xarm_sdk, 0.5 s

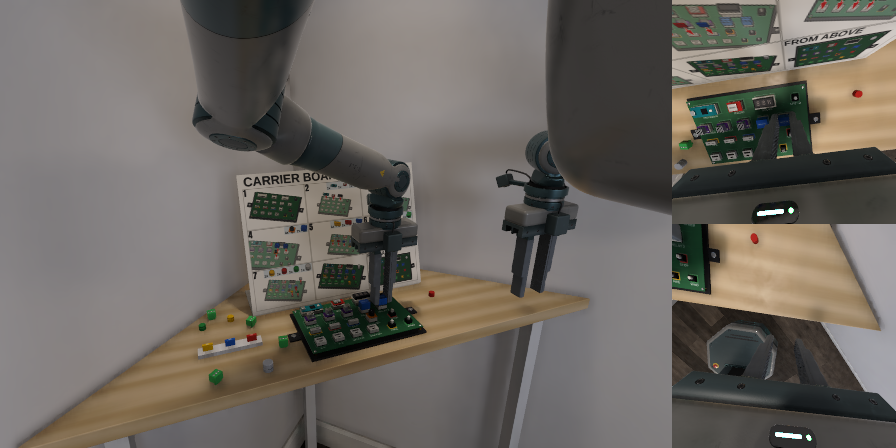R 444 -286 97, 0 0 -100, 1 -100 0, 40. L 601 -52 41, 1 1 -100, 1 -100 -1, 19. Base. Camera -30 287 449, 89 -33 -32, -35 -94 0
right.set_servo_cartesian([443.6, -286.3, 97.5, -179.8, 0.1, 0.6])
right.set_gripper_position(263)
left.set_servo_cartesian([601.1, -52.0, 41.3, -179.5, -0.4, 0.3])
left.set_gripper_position(126)
base.move(0.0, 0.0, 0.0)

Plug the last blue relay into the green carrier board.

right.set_servo_cartesian([444.1, -286.6, 97.4, -179.8, 0.1, 0.6])
left.set_servo_cartesian([600.2, -51.3, 36.4, -179.7, -0.3, 0.3])
left.set_gripper_position(0)
base.move(0.0, -0.1, 0.0)
